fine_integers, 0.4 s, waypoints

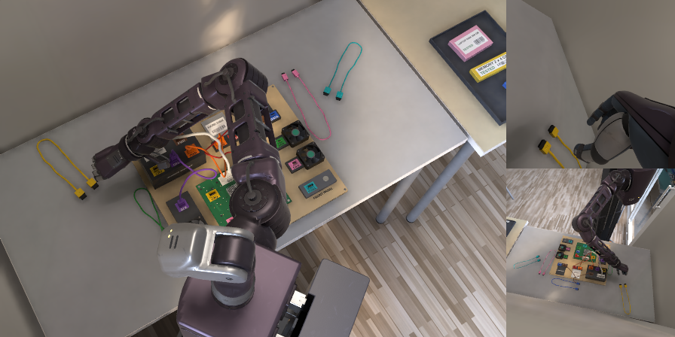R 501 -228 156, 47 -5 -88, 37 92 15, 19, tips 13 17 105, 13 61 106, 5 37 62, -8 34 55, -18 32 50. Base. Camera -37 196 1583, 13 -38 -92, -91 -41 3
50078,-22840,15579,5524,25988,729,1947,1253,1688,10465,1264,6101,10560,548,3690,6231,-813,3353,5527,-1778,3243,5011,0,0,0

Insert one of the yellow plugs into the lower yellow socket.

59664,-23723,9035,4736,27087,-528,1659,1253,1888,10465,1264,6001,10560,548,3589,6231,-813,3353,5627,-1778,3343,5011,-1,1,0
